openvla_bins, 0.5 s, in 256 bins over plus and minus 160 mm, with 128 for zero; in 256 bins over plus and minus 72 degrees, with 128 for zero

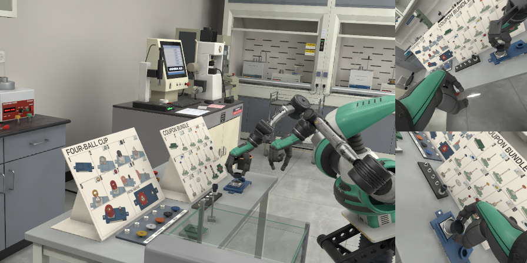R 169 176 1870, -7 98 20, -99 -5 -13, 31, tips 16 22 124, 24 68 126, 7 68 126, -10 43 56, -22 41 51. L 299 132 1630, -8 98 20, 99 9 -8, 9, tips 15 -29 125, 15 -64 125, 6 -44 74, -10 -40 66, -21 -39 60. Base. Camera 612, 7 -98 -20

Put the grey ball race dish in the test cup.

127 133 125 128 128 128 44 128 128 128 128 128 128 128 128 128 128 128 128 128 128 128 128 128 128 128 128 128 26 128 128 128 128 128 128 128 128 128 128 128 128 128 128 128 128 128 128
